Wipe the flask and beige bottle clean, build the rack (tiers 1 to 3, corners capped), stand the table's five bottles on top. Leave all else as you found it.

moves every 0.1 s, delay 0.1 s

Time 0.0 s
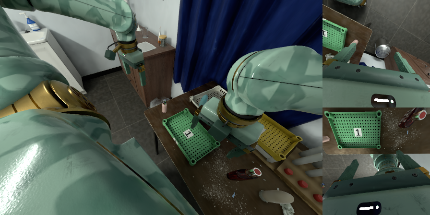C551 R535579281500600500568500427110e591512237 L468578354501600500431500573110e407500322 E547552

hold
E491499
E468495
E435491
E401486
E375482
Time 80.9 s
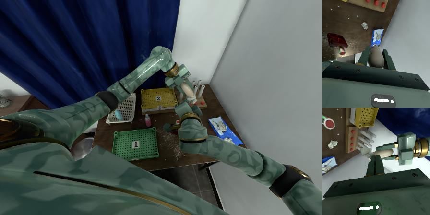C553 R524595329509538592436431535002e586591253 L534598350565575486576438518035e443583319 E524553

R499501499500499500500
R500500499
hold
hold
hold
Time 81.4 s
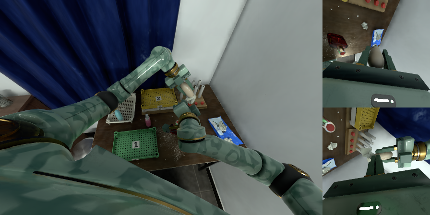C553 R524595330508538592436431534002e586590254 L534598350564575486576438518035e443583319 E524553

hold
L500500499
hold
hold
hold
hold
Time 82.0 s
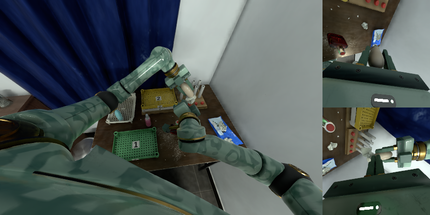C553 R524595330508538592436431534002e586590254 L534598350564575486576438518035e443583318 E524553

hold
hold
hold
R504491513499500500500 L500499499504504498500
R507484527498500500500 L501498500508508496500
R508481533498499500500e503477520 L501498500510510494500
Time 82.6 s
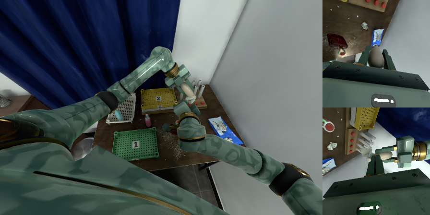C553 R524594332509538592436431535002e586589255 L534598350565575486576437515035e443583318 E524553

R508482532498499500500 L501499500509509494500
R506490526 L501499499506506496500
R503501518
R501503509
hold
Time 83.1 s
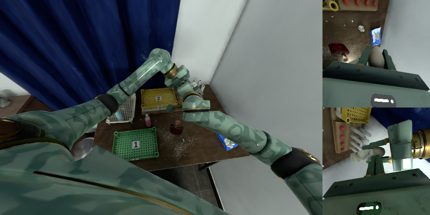C553 R528588347508541591436432536002e586580263 L535598350569572487572431498035e442585317 E524553

R500501501
hold
hold
R500502500
R503505498
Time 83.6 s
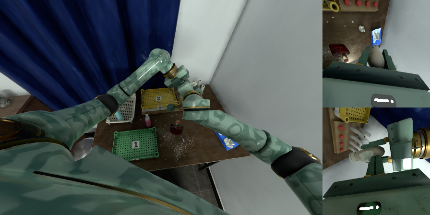C553 R528588347508541591436432536002e586580263 L534598350568572487572431498036e442585317 E524553

R507509495
R512514492 L500498498499501500500
R513515492 L500498498
R503504498
R491491505
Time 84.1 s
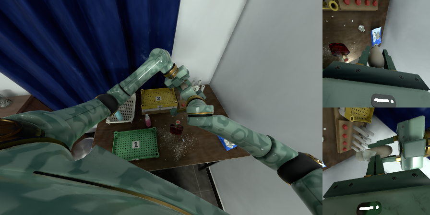C553 R532593345508541591436432536002e590582259 L535598350568572486572431498035e443585317 E524553

R483484510 L499498499499501500500
R484484510
R497496503
R509508495 L502500496
R516517490 L502499496499501500500
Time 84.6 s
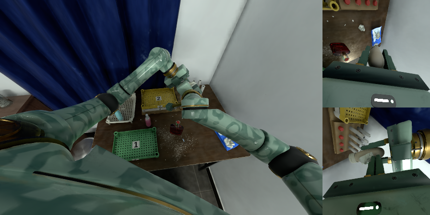C553 R527588347508541591436433536002e586580263 L534598350568572485572431498035e443584317 E524553

R515516491
R503505498
R490492505e491495510
R483484510
R484485510 L499499499499501499500
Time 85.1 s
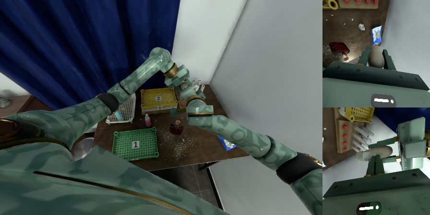C553 R530591346508541591436432536002e588581261 L534598350568572484572431497035e443584317 E524553

R496496503 L501500497
R508508495
R515516491
R515516491 L500498498499500500500
R503505498 L499498499499501500500
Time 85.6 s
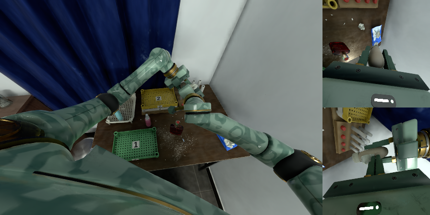C553 R530591346508541591436432536002e588581261 L535598350568571482572430497036e443584317 E524553

R491492505 L499499499499501500500
R484484509
R484484509 L500500498
R496496503 L501500498499501500500
R508508495 L501500497
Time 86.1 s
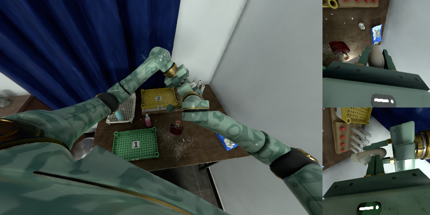C553 R527589347508542591436433537002e585581263 L534598350568571481572430498036e443584318 E524553

R515516491
R515516491
R503504498 L499498499499501500500
R491491505e492495509 L499499499
R484484510e485492516 L499499499499500500500
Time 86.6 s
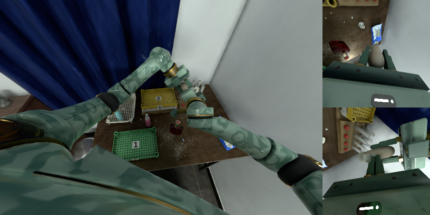C553 R531593345508541591436432536002e589582259 L534598349568571479572431497035e443584318 E524553

R484485510 L500500498498499501500
R496496503 L501500497498499501500
R508508495 L502500497498499501500
R515516490 L502500497498499501500
R515517491 L501498498498499501500
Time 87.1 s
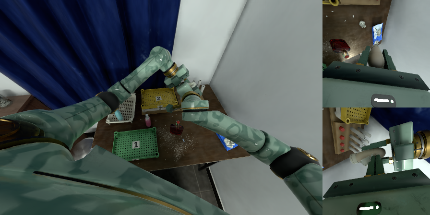C553 R528590346508541591436432536002e587581262 L534598349567571478573431500036e444583318 E524553

R503505498 L499498499497498501500
R490492505
R483484510 L499499499497499501500
R482482508 L501500498497499501500
R488484496 L502500497497498501500
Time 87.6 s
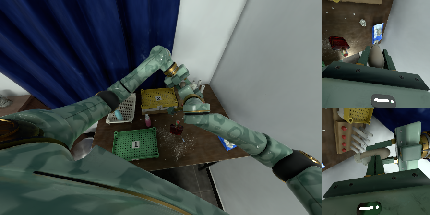C553 R528590346508541591436433537002e586581262 L534598349566571477574433505036e444582319 E524553

R493487482 L501500498498497501500
R494497475 L500500499498497502500
R492506475 L499499499497497502500
R491512476e496513491 L499500500497497502500
R490513475e496512490 L499500500497497501500
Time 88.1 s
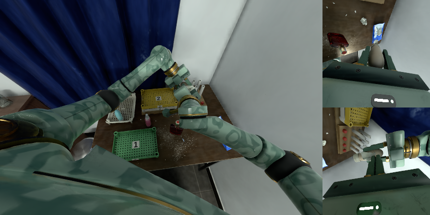C553 R523587339508541591436432536002e583585261 L534598349565572476575435512035e444582319 E524553

R491512476 L500499499497497501500
R491511477 L500499499498497502500
R495507486 L500500500499498501500
R498502495 L500499500
hold
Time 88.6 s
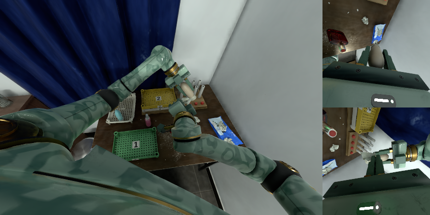C553 R519593328508541591436432536002e581591256 L534598349565573476576438518035e444581320 E524553

hold
hold
hold
hold
hold
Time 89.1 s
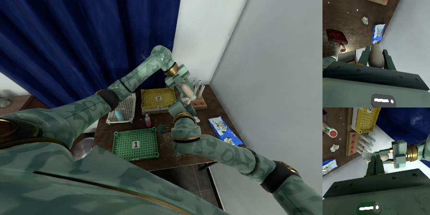C553 R519593327508541591436432536002e581591256 L534598349565572476576438519035e444581320 E524553

hold
hold
hold
R504497510 L500500499496497502500
R508495520 L499500499493493504500
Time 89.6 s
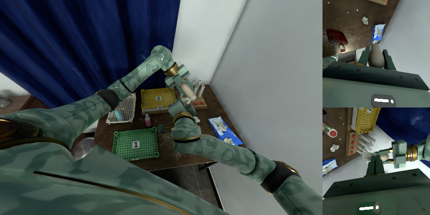C553 R519593327508541591436432536002e581591256 L534598349565572476576438519035e444581320 E524553

R510493525 L499500500491491505500
R510493525501500500500 L499500500491491505500
R509493524 L499499499492491505500
R509494523 L499499499492492505500
R506498520 L500499500495495503500
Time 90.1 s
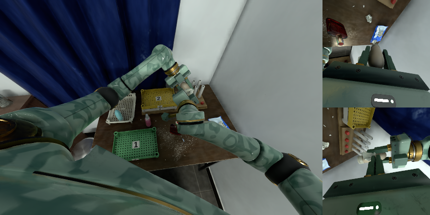C553 R523590340508540591436432536002e584585261 L534598349562574475577448538035e444579321 E524553

R503503517
R501503509
hold
R501501501 L500498497
hold
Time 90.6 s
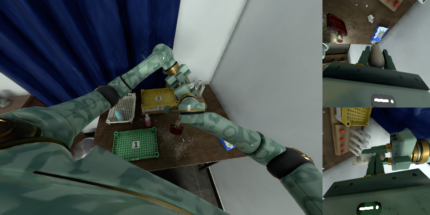C553 R525590347508540591436432535002e584582263 L534598349561575475576452544036e444578321 E524553

hold
hold
R503503499e503498500
R506505497e506499498
R509509495e509501494
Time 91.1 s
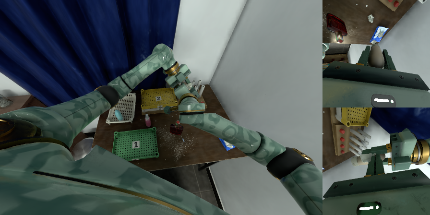C553 R525591346508540591436432535002e584582263 L534598349561575475576452544036e444578321 E524553

R510510495 L499498498499500499500
R503503499
R494494504
R488489507 L500499499499501500500
R488489507 L501499498
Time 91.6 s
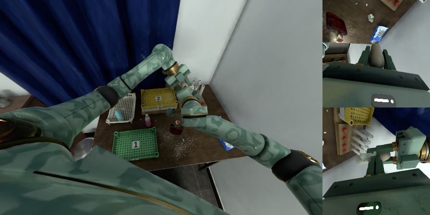C553 R527592346508540591436432536002e586582262 L534598349562574474576452545035e443578321 E524553

R497497502 L502499497500501499500
R506506496
R511512493 L501499497
R511512494
R503504498 L499498498499501500500
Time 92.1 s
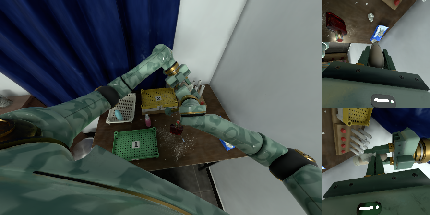C553 R526591346508540591436432535002e586582262 L534598349562574473576452545035e444579321 E524553

R494495503
R488489507
R488489507
R496496502 L502499497499501499500
R505505497
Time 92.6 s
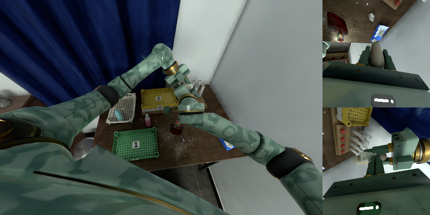C553 R525590347509541591436432536002e583582263 L533598349562573472576453544035e444578322 E524553

R511512493 L502499497500500499500
R511513493
R502504498
R493494504
R488489507 L500499499499501499500
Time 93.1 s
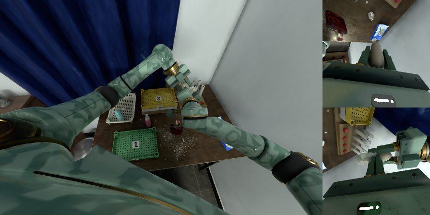C553 R527594345508540591436432535002e587583261 L534598349562573471576452544035e444579321 E524553

R488489507
R496497502
R505505496e508499497
R511512493
R511512494 L501498498499500500500
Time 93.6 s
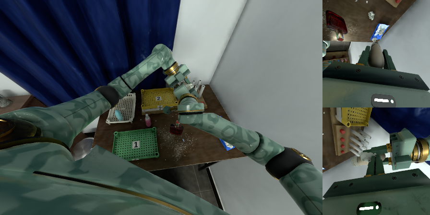C553 R525591346508540591436432535002e584582263 L534598349563572470576452544035e444578321 E524553

R502504498
R493494503 L499498499499501499500
R488489507
R487487506
R491487494 L501499498503503498500
